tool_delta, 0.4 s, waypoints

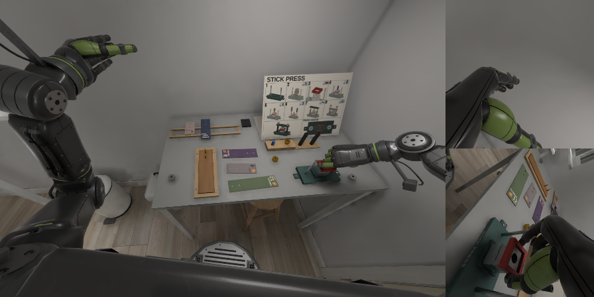R 409 491 317, -3 92 40, -100 -1 -5, 32, tips 14 14 124, 15 77 126, 7 45 63, -10 43 56, -22 42 51. L -252 119 420, 61 5 79, 79 -4 -61, 96, tips 15 12 123, 21 -106 124, 4 -106 125, -13 -107 122, -28 -104 102. Base. Camera 576, 0 77 63, 100 0 0

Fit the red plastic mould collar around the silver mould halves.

R508499518501500500485t501519497i502481497m500500501r500499500l500500500 L500500500500500500500 B500500500
